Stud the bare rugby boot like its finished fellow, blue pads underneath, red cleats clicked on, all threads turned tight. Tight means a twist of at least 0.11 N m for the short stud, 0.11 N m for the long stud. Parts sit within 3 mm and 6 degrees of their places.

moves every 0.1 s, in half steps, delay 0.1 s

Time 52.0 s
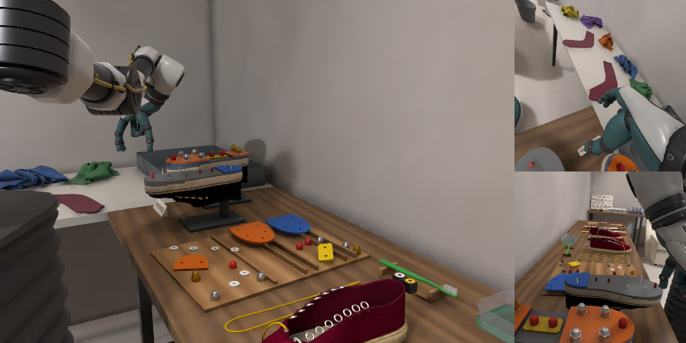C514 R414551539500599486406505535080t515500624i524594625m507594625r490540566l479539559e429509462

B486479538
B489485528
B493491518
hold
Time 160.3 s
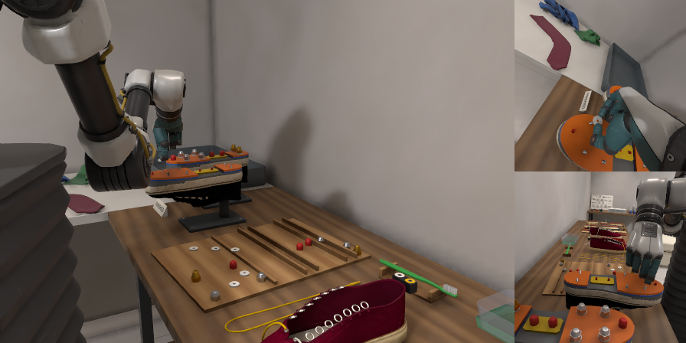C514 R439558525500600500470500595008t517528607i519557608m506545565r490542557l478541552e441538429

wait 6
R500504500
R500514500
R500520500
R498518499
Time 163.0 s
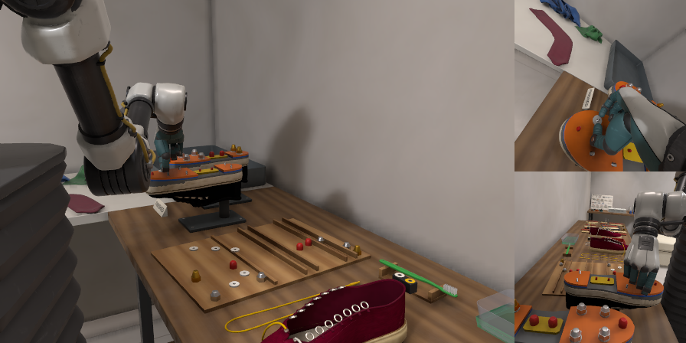C514 R439566526500600500470500595008t518528607i518557608m506545565r490542557l478541552e441539428

Rt499494500i499506500
Ri498512500m500499504r500500503l500500502
Rt499500500i499510500m500500506r500499504l500499503
Rt500502500m500500506r500499503
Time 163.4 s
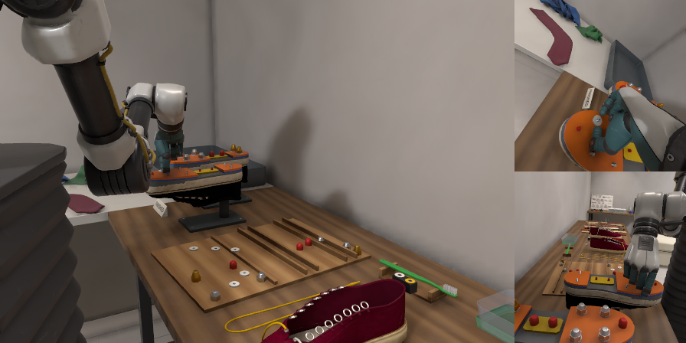C514 R439566526500600500470500595018t517522607i517565608m506544567r490542559l478541553e441539428

Rm500500505r500498504l501498504
Rm500499504
R497494497r500499503l501499503
R497488497r500500502
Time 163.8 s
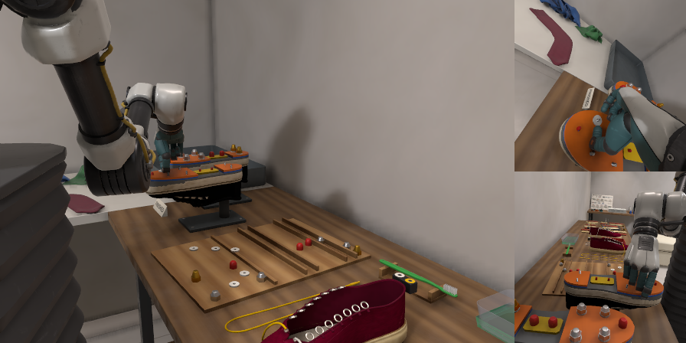C514 R439566526500600500470500595018t517524607i517569608m506543573r490539563l479539557e441539428

R499482497l500500502
R498478499r500501502
R499474497
R499464497
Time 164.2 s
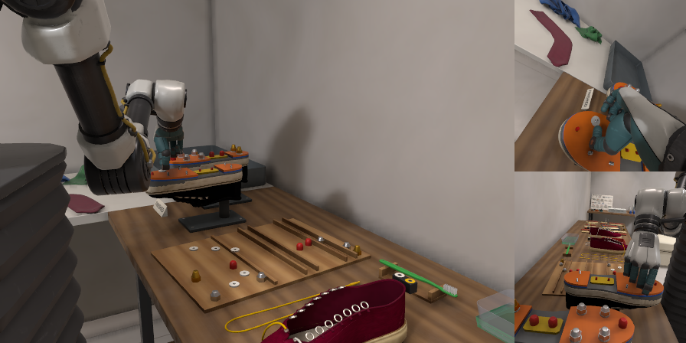C514 R439563526500600500470500595017t517524607i517569608m506543574r490540565l479539559e441539428

R501454492500502500500
R510456478502506501500
R521468459502508501500
R537488433502512501500
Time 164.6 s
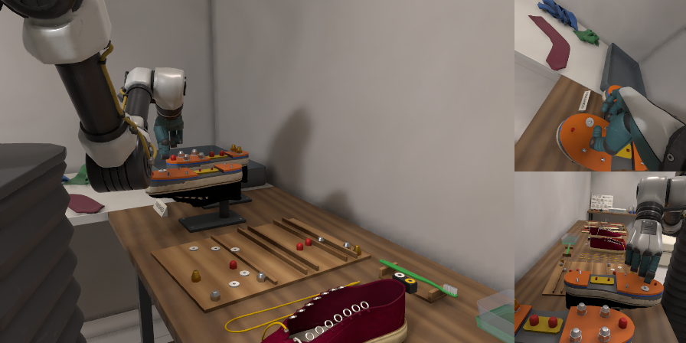C514 R441555523500600501473499596017t517524607i517569608m506543574r490540566l479539559e443539427

R548504415502514501500
R553520406500514500500
R554526403500514500500
R552530404500516500500
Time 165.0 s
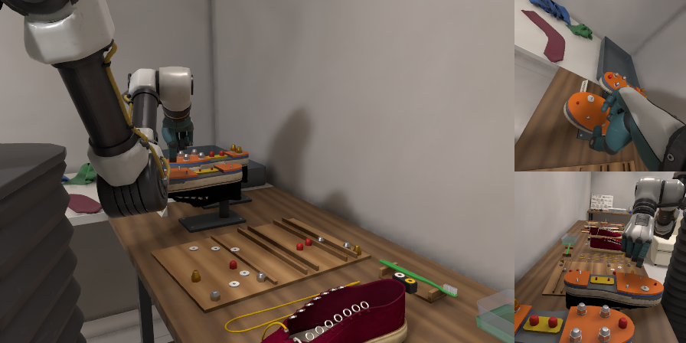C514 R451557506500600502482498598017t517524607i517569608m506543574r490540566l479539559e455547409

R552532404503516499500
R554534405501516498500
R553534406501516498500
R551534406500516500500
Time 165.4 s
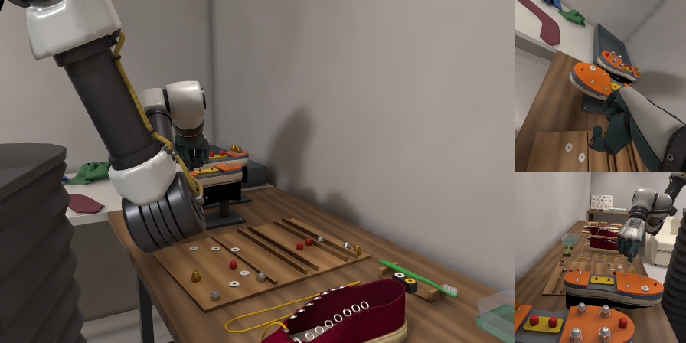C514 R462564487501600503493497600017t517524607i517569608m506543574r490540566l479539559e475546385

R549536405501516498500
R549540405499516497500
R550542408497516497500
R550542410495516496500
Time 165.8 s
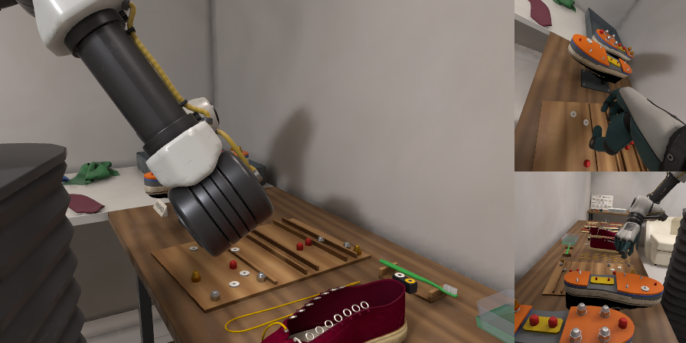C514 R473572468502600503505497600017t517524607i517569608m506543574r490540566l479539559e496528363

R547544411495514496500
R547550413496512499500
R543552416497510501500
R537558426497506503500
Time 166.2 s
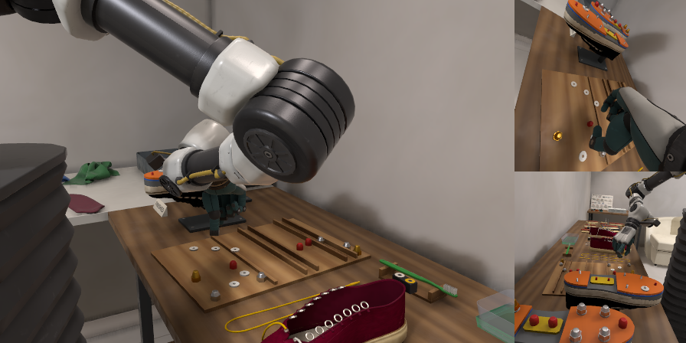C514 R484582449504600501514499599017t517524607i517569608m506543574r490540566l479539559e514501359

R532562441496502505500
R523556466498502506500
R509544486501500504500
R500526500
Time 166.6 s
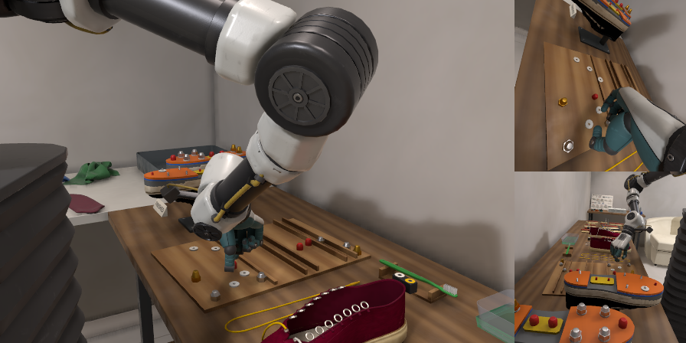C514 R490593439501600499515500599017t517524607i517569608m506543574r490540566l479539559e509504350

R497508503502498501500
hold
hold
hold
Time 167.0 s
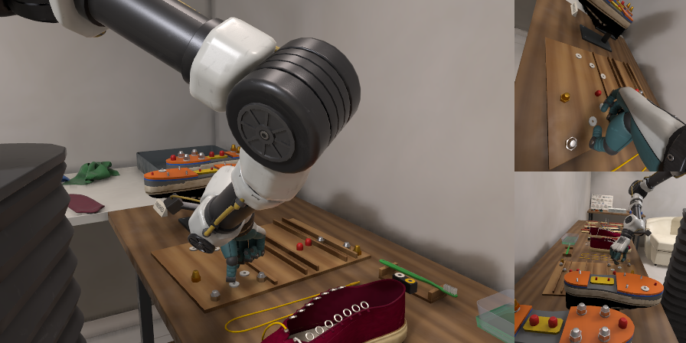C514 R490596439500600501514499599017t517524607i517569608m506543574r490540566l479539559e507507349

hold
hold
R496500505
hold
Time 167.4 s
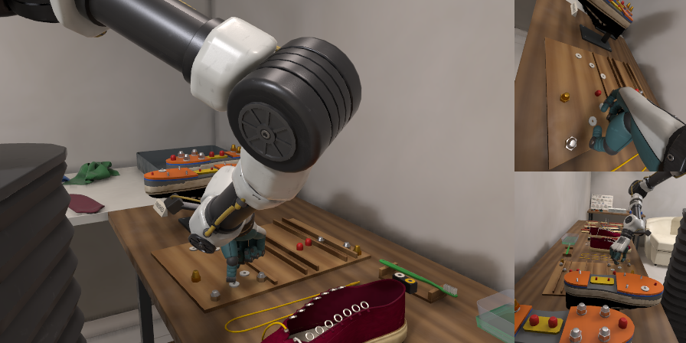C514 R489596439500600501514499599017t517524607i517569608m506543574r490540566l479539559e507507349

hold
hold
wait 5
R497508501
R496518501
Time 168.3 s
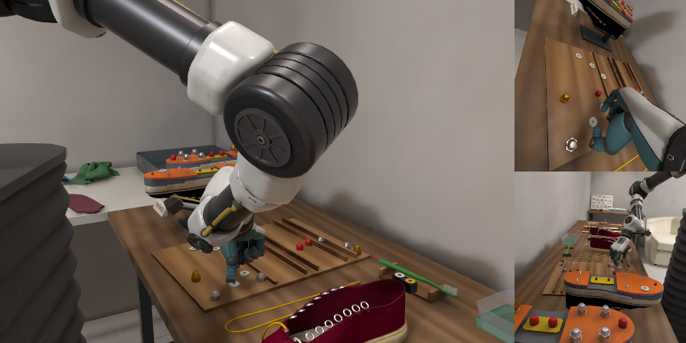C514 R489597439500600500514500599017t517524607i517569608m506543574r490540566l479539559e506509348

R496522501
R497520501
R497516501
R497512501
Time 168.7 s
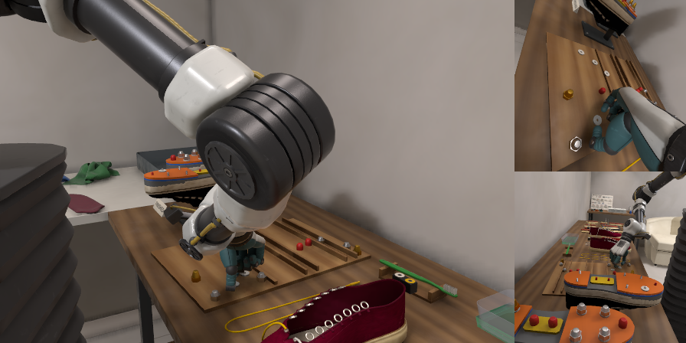C514 R489601439500600501514499599017t517524607i517569608m506543574r490540566l479539559e501514345

R497508501
hold
R499500502
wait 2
Ri499500500
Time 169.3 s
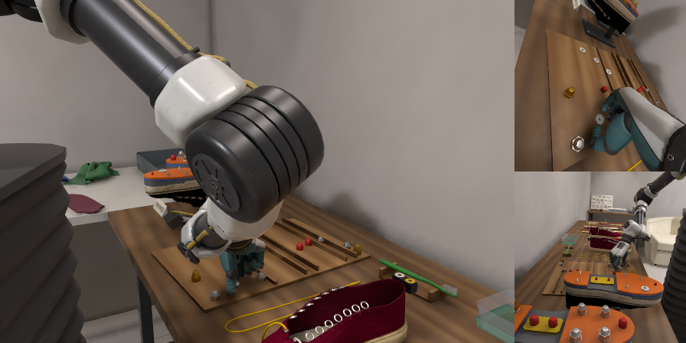C514 R489602439500600501514499599017t517524607i517569607m506543574r490540566l479539559e498517345

hold
Rt500505499i500495500
R497498501t500505500
hold
Rt500502500i500495500
Rt500502500
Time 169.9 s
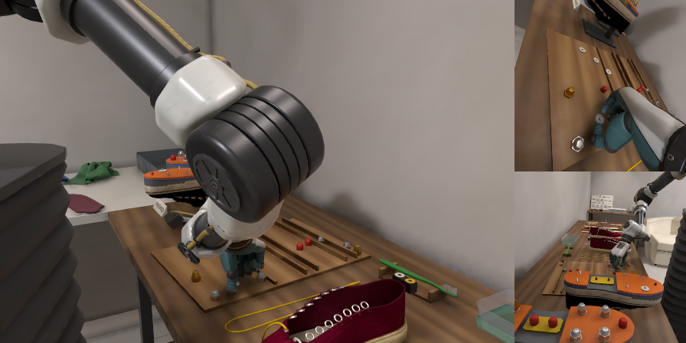C514 R489602439500600501514499599010t517529607i518564608m506543574r490540566l479539559e498517345

Rt500497500i501495500
Ri501495500
Ri501495500
Ri500495500
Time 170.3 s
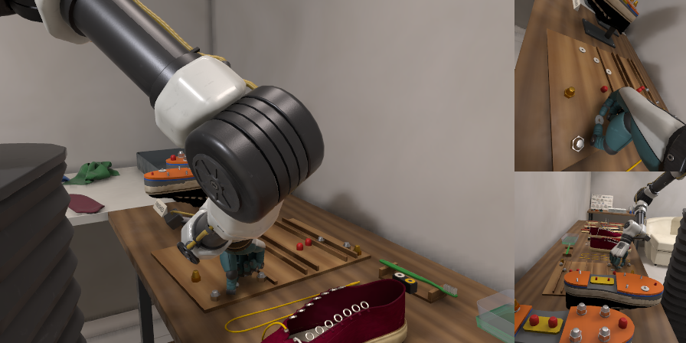C514 R489602439500600501514499599009t517527606i519558608m506543574r490540566l479539559e498517345

Ri500495500
Ri500498500
Rt500503499i500499499r500500499
Rt500505498i500498498m500500497r500500497l501500498
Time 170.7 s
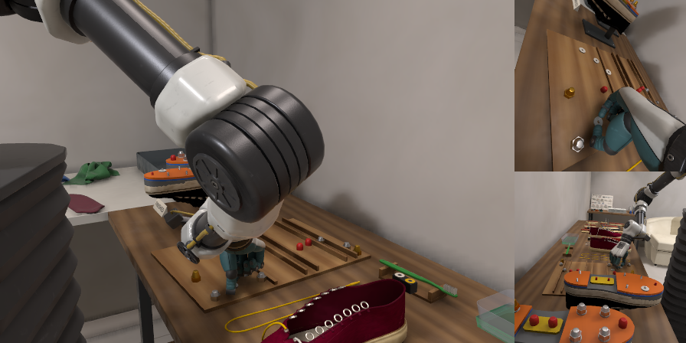C514 R489602439500600501514499599009t517526607i519555608m506543574r490540566l479539559e498517345

hold
Ri501495498m500500497r500500497l501500497
R497498501m500500497r500500497
R499496502m500500497l500500497
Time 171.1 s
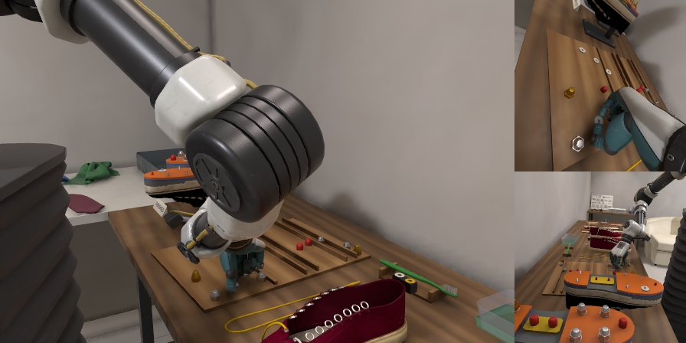C514 R489602439500600501514499599007t517528607i518557608m507543570r490540562l479539556e498517345

R499492502m500500497r500500497
R497488503
R497484503i501494497m500500497r500501498l500501498
R497476503
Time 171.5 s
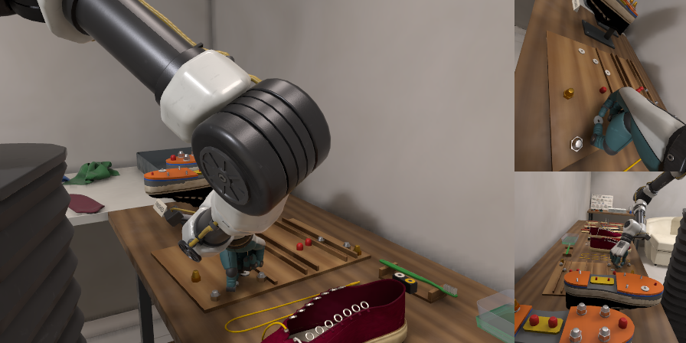C514 R489601439500600501514499599007t517528607i518558609m507543568r490540560l479539554e500515345

R497462503498500499500
R488448517499502497500m500501498r499501499l500501499
R472436541499502497500
R460428564
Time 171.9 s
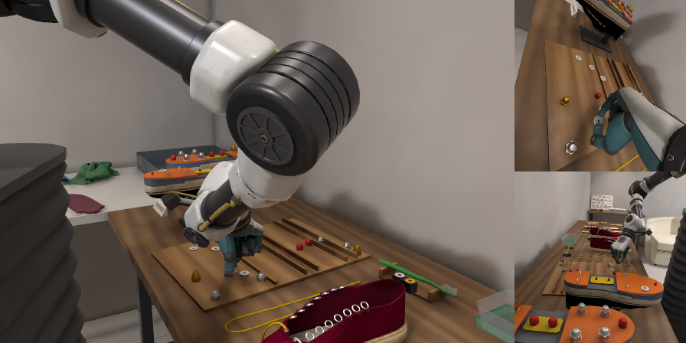C514 R487591442501600500515500599008t517528607i518558609m507544564r490542558l479541552e508507351

R452430578501500498500
R450434586
R445438588502498501500
R444440590504496501500
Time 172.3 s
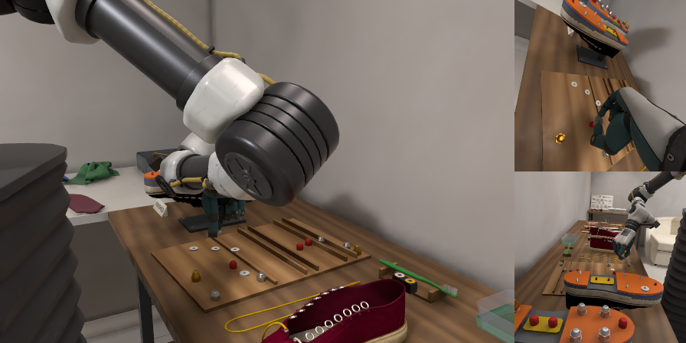C514 R478578458501600501515499599008t517528607i518558609m507544564r490542558l478541552e499523358

R445444593504494501500
R447446594502494501500
R448446592500494500500
R445444593499494502500
